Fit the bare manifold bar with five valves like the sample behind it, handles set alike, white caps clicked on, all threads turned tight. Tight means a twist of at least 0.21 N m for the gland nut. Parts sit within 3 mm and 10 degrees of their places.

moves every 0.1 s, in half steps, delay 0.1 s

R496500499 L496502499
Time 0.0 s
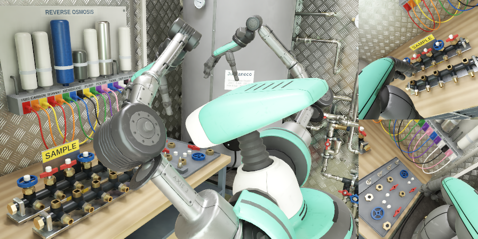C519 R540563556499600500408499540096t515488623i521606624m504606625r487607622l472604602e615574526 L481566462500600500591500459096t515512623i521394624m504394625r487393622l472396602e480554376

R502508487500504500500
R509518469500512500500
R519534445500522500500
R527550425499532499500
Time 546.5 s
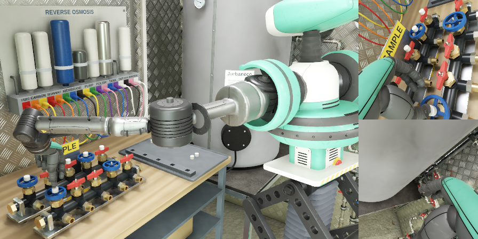C519 R638549599500600500486500599096t515488623i521606624m504606625r487607622l472604602e713539546 L416616455500600499511499401030t515475625i524431625m506431625r490460566l479461560e497562423

L500504500
L501494499t501498499
L501484493
L503484483501500501500t500501500
L504492473t499502500
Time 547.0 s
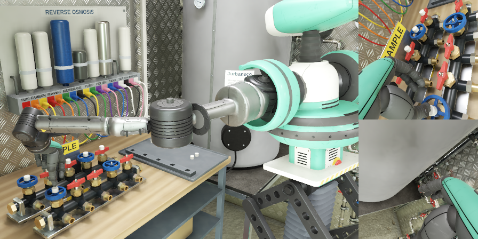C519 R637549599500600500486500599096t515488623i521606624m504606625r487607622l472604602e713539546 L416614455501600500511499401027t516473624i524431625m506431625r490460566l479461560e497562423

L506506475
L503514480
L500522489
L500524494t500501500
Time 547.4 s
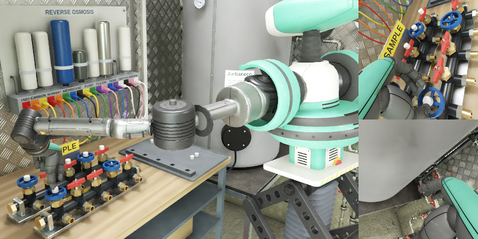C519 R638549599500600500486500599096t515488623i521606624m504606625r487607622l472604602e713539546 L417615450500600500511500401029t515475624i524431625m506431625r490460566l479461560e498563421

L501516499
hold
hold
L500500500
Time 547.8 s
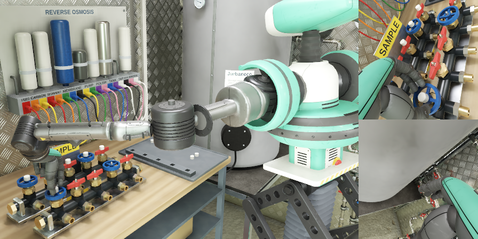C519 R637549599500600500486500599096t515488623i521606624m504606625r487607622l472604602e713539546 L417618450500600500511500401030t515476624i524431625m506431625r490460566l479461560e498563421

Lt500498500i500503500m500502500
Lt500496500i500505500m500504500
Li500505500m500504500
Lt500496500i500505500m500504500
Lt500497500i500505500m500504500
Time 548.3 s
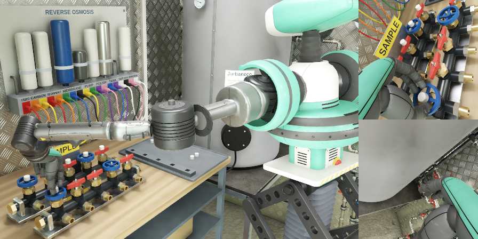C519 R637549599500600500486500599096t515488623i521606624m504606625r487607622l472604602e713539546 L417618450500600500511500401023t515473624i524435625m506434625r490460566l479461560e498563421

L500500500t500497500i500505500m500504500
Lt500497500i500505500m500505500
Lt499497500i500505500m500505500
Lt499496500i500506500m500505500
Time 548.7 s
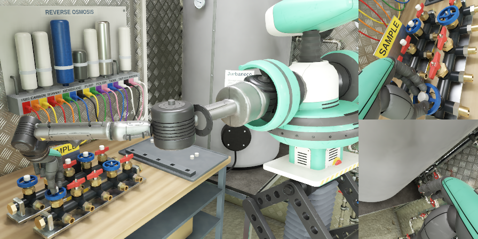C519 R638549599500600500486500599096t515488623i521606624m504606625r487607622l472604602e713539546 L417618450500600500511500401014t516469624i524441626m506440625r490460566l479461560e498563421

Lt500501500i500501500m500502500
Lt501496499i499502499m500501499l500500499
Lr500500497l500500498
Lt500494499i499503499m500502499l501500497
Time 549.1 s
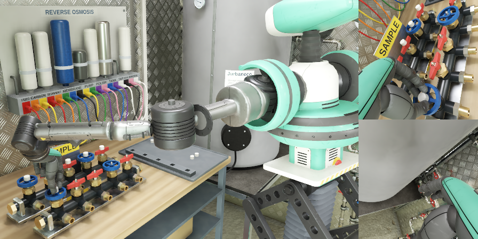C519 R638549599500600500486500599096t515488623i521606624m504606625r487607622l472604602e713539546 L417618450500600500511500401011t515469624i524443626m506442625r490460566l478461559e498563421

Lr500500497
Lr500499498l500499498
Li499504499r500499498
hold
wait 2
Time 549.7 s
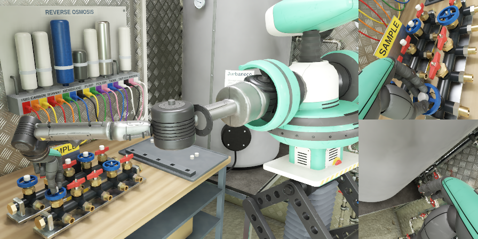C519 R638549599500600500486500599096t515488623i521606624m504606625r487607622l472604602e713539546 L417618450500600500511500401010t515468625i524444626m506442625r490459561l478460556e498563421

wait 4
L500498500
L500496500
L500494500
L500494500
L500494500
hold
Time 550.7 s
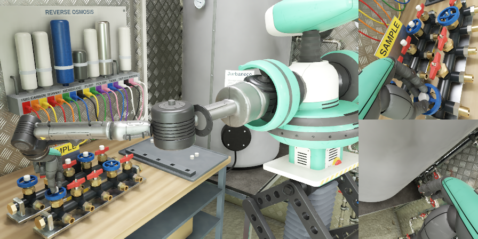C519 R637549599500600500486500599096t515488623i521606624m504606625r487607622l472604602e713539546 L417617450500600500511500401010t515468624i524444626m506442625r490459561l478460556e498563421

Lt501495499m500503500l501500499
Li500503499
Lt500498499i500502499m500501499
Lt500499500i500501500m500500499l500500501
Lt500501500i500498500m500499499
Lt500502500i500497500m500498500
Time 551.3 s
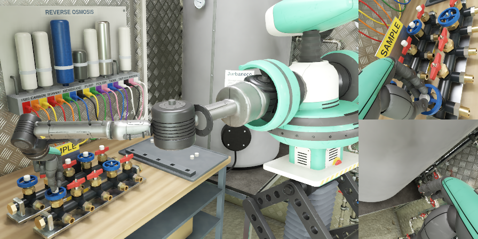C519 R638549599500600500486500599096t515488623i521606624m504606625r487607622l472604602e713539546 L417617450500600500511500401006t515466624i524446625m507443625r490459561l479460555e498563421

Lt500503500i500497500m500497500
Lt500503500i500496500m500497500
Lt500506500i500493500m500494500r500500501
Lt500509500i500488500m500490500r500500502l500500502
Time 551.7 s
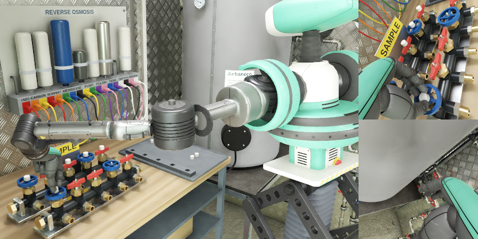C519 R637549599500600500486500599096t515488623i521606624m504606625r487607622l472604602e713539546 L417617450500600500511500401013t515469624i524442625m507440625r490459561l479460556e498563421

Lt500506500l500501502
Lr500500502l500501502
Lr500500502l500500502
hold
Lr500500502
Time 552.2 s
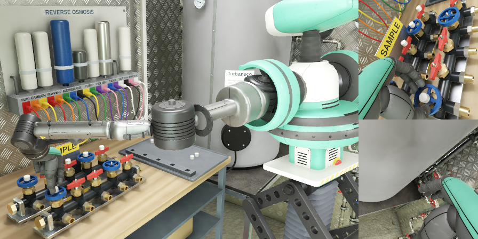C519 R638549599500600500486500599096t515488623i521606624m504606625r487607622l472604602e713539546 L417617450500600500511500401030t515476624i524431625m507431625r490459564l478461559e498563421

Lr500501501l501500501
L501496501
L507482510r500501501
L518468521
L545466548e533518465
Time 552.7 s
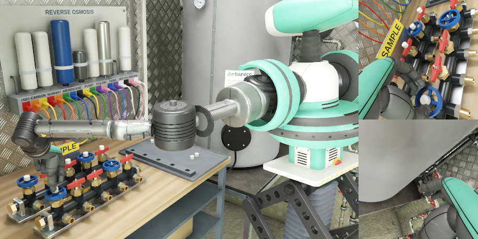C519 R637549599500600500486500599096t515488623i521606624m504606625r487607622l472604602e713539546 L417615451500600500511500401030t515476624i524431625m507430625r491460566l479461560e499563421

L569476575e548526455
L586488595e550524457
L593496603e544516465
L594500607e534512475
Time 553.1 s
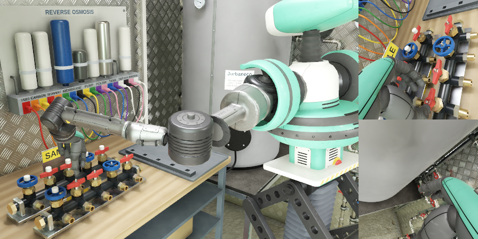C519 R638549599500600500486500599096t515488623i521606624m504606625r487607622l472604602e713538546 L431611466499600499511499401030t515476624i524431625m507430625r491460566l479461560e507567413

L594500610
L595502608
L597502607
L597504607501498499500e496496504
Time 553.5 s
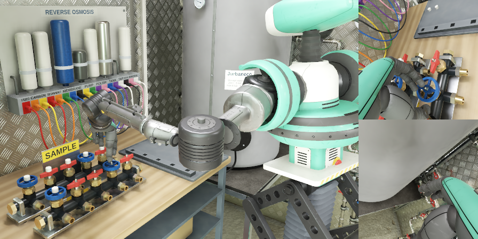C519 R637549599500600500486500599096t515488623i521606624m504606625r487607622l472604602e713538546 L450611488499600499511500401030t515476624i524431625m507430625r491460566l479461560e513568409

L594506607e484492510
L593514605e474490520
L594524604e463486528
L593530603e453482541
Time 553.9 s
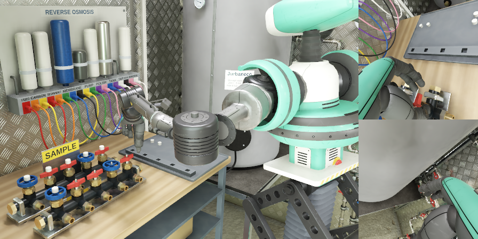C519 R638549599500600500486500599096t515488623i521606624m504606625r487607622l472604602e713538546 L469613510499600500512500401030t515476624i524431625m507430625r491460566l479461560e510566410

L593532603e444482555
L590534603
L590534603500498500500
L590536603
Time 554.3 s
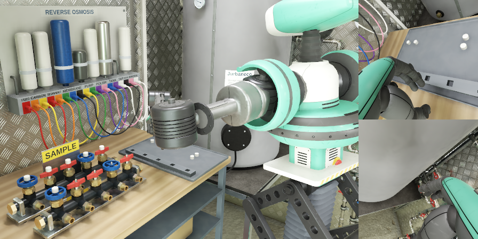C519 R638549599500600500486500599096t515488623i521606624m504606625r487607622l472604602e713538546 L488620531500600500512500401030t515476624i524431625m507430625r491460566l479461560e499562421

L591536604
L590536603
L588534601e455494645
L580532595e471494644
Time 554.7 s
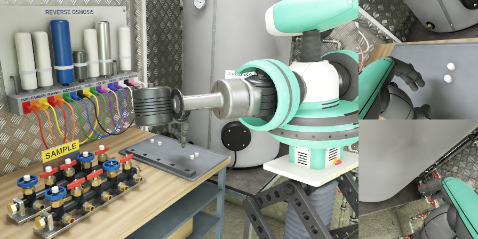C519 R637549599500600500486500599096t515488623i521606624m504606625r487607622l472604602e713538546 L507627552500600500512500401030t515476624i524431625m507430625r491460566l479461560e485559445

L571530584501498501500
L548534557
L522536528
L503526509
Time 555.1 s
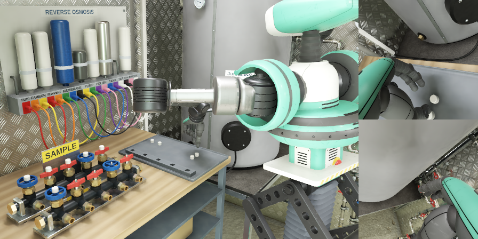C519 R638549599500600500486500599096t515488623i521606624m504606625r487607622l472604602e713539546 L520634566500600500513500401030t515476624i524431625m507430625r491460566l479461560e481560470

hold
hold
hold
L499514501
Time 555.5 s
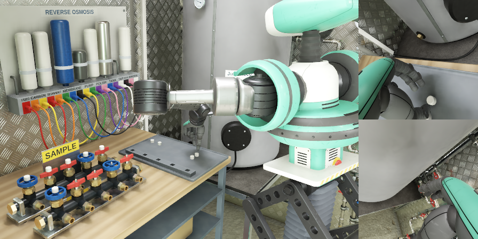C519 R637549599500600500486500599096t515488623i521606624m504606625r487607622l472604602e713539546 L520636567500600500513500401030t515476624i524431625m507430625r491460566l479461560e481562472

L500528500
L500536500
L499534499
L499530499
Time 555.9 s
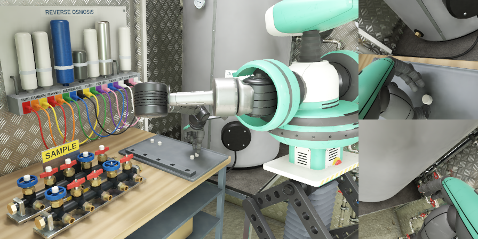C519 R637549599500600500486500599096t515488623i521606624m504606625r487607622l472604602e713539546 L520642567500600500513500401030t515476624i524431625m507430625r491460566l479461560e481564473

L501524499
L501514499
hold
Lt501497500m500501500r500500499l500500499
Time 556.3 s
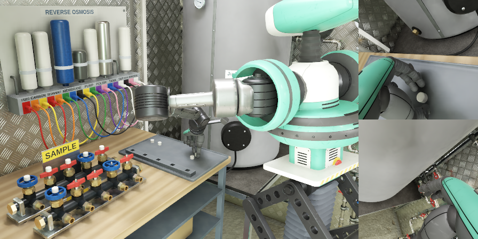C519 R638549599500600500486500599096t515488623i521606624m504606625r487607622l472604602e713539546 L520645567500600500513500401030t515476624i524431625m507430625r491460566l479461560e481566474

Lt501496500i500501500r500500497l500500497
Lt501495499i500502500m500502500
L499500501t501490498i499504499m500504499r500500497l500500497
L499496501t501489498i499505499m500504499r500500497
Lm500504499l501499498
